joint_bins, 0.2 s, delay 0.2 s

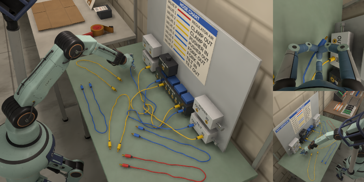R joints -43 39 89 82 9 -42, 469 541 54, 34 64 -69, 92 -8 38, 2, tips 0 -9 133, 6 4 129, -8 7 133. Torso joints 221. Base. Camera 485 -798 1105, 1 72 -70, 100 -2 0

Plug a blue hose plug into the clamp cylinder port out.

121 130 126 142 107 133 0 128 128 128 128 128 128 128 128 128 128 128 128 128
